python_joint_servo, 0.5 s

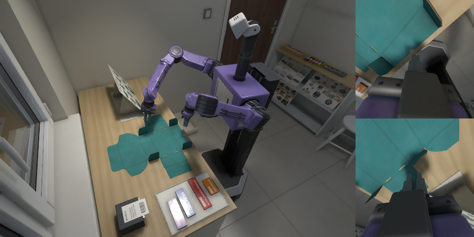R joints 111 32 54 91 -59 -68 1, 574 -154 850, 17 5 -98, 93 -34 14, 14. L joints 114 -3 62 112 -66 -71 84, 328 -67 823, 17 4 -99, -71 -69 -15, 0. Torso joints 691. Base. Camera 653 797 1746, -22 -70 -69, -96 28 2
right.servo_j([1.937, 0.564, 0.936, 1.594, -1.029, -1.181, 0.010])
right.gripper.move(0.014)
left.servo_j([1.994, -0.058, 1.087, 1.961, -1.145, -1.239, 1.459])
left.gripper.move(0.000)
torso.move(0.691)
base.move(0.000, 0.000, 0.000)

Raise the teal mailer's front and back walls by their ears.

right.servo_j([1.737, 0.419, 1.103, 1.194, -1.001, -1.187, -0.591])
left.servo_j([1.886, -0.260, 1.108, 1.763, -1.280, -1.282, 1.180])
